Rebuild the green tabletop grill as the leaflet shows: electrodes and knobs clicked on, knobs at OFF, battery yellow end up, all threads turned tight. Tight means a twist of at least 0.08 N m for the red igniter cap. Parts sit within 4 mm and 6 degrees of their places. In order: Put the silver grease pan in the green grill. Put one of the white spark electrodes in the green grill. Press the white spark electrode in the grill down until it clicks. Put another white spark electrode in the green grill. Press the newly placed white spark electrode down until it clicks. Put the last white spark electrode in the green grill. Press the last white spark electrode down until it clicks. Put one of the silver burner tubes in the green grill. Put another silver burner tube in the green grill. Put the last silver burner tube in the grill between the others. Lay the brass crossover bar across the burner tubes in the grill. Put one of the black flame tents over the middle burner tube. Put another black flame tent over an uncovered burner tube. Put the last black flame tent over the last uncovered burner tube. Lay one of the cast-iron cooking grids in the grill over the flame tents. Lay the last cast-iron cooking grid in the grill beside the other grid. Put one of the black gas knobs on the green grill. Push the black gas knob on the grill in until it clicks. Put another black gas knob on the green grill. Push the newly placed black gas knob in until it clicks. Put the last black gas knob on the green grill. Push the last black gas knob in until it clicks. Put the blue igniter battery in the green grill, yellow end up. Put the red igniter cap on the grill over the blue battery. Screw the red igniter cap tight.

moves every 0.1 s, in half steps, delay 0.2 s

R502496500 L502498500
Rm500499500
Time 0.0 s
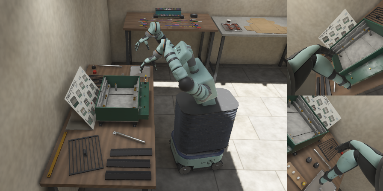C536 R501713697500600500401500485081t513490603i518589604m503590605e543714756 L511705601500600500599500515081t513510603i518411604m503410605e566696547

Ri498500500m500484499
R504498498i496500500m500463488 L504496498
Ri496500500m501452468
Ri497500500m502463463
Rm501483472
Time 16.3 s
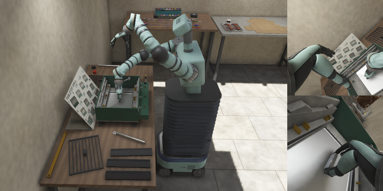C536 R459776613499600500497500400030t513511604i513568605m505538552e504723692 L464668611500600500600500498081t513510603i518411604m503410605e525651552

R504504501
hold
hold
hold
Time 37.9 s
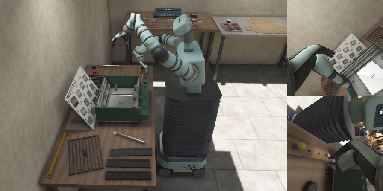C536 R502771693474591467579501439001t513529604i514548605m505537556e544718767 L464668611500600500600500498081t513510603i518411604m503410605e525651552

R448432440498528502500m500501498
R444434439498530502500e445476463
R442438439500530500500
R439450433500532500500
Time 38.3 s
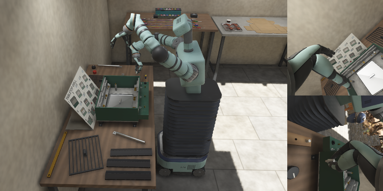C536 R488754678467591474562500422001t513529604i514548605m505537554e533715760 L464668611500600500600500498081t513510603i518411604m503410605e525651552

R436468428498534502500
R432490426498536502500
R430508426500536502500
R432522428500536502500
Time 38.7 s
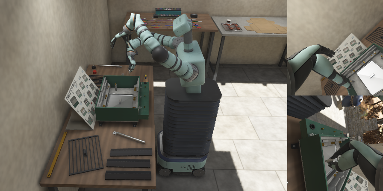C536 R474744664462591483542500409001t513529604i514548605m505538553e521710750 L464668611500600500600500498081t513510603i518411604m503410605e525651552

R432530428498536502500
R432534428498534502500
R435536430500534502500t503512496
R435536430500536502500
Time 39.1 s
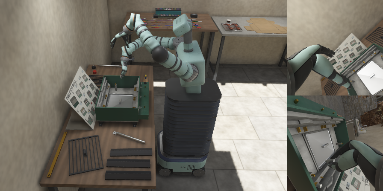C536 R458748648460591493516500401001t513529604i514548605m505538553e510711734 L464668611500600500600500498081t513510603i518411604m503410605e525651552

R433536430501534504500
R435534434501532504500
R442534441500530502500
R458528455500524502500
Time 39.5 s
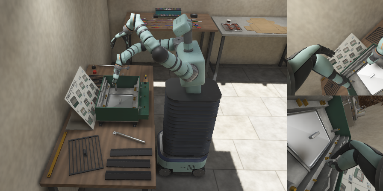C536 R443756633459591504491500400001t514529604i514548605m505538553e503714714 L464668611500600500600500498081t513510603i518411604m503410605e525651552

R474524471501516504500
R489514489501508504500
hold
hold
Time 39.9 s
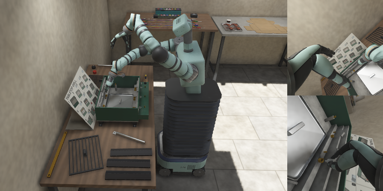C536 R433763622460591511473500404001t514529604i514548605m505538553e502716696 L464668611500600500600500498081t513510603i518411604m503410605e525651552

R502498504500500500500
hold
hold
hold
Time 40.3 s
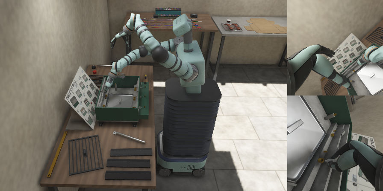C536 R432764622460591512472500404001t514529604i514548605m505538553e502716695 L464668611500600500600500498081t513510603i518411604m503410605e525651551

hold
R504496503
R505496505
hold
hold
